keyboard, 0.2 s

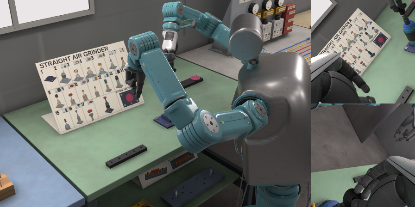R 52 612 1431, 0 100 0, -26 0 -97, 10, tips 16 36 123, 24 61 125, 6 61 124. L -69 569 1123, 0 100 0, 43 0 -90, 3, tips 15 -34 124, 16 -60 126, 6 -44 74. Base. Camera 861, -1 48 88, 100 1 0

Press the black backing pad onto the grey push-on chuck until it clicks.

R> r1 z8 thumb -1 -4 1 index 0 3 1 middle 0 3 2
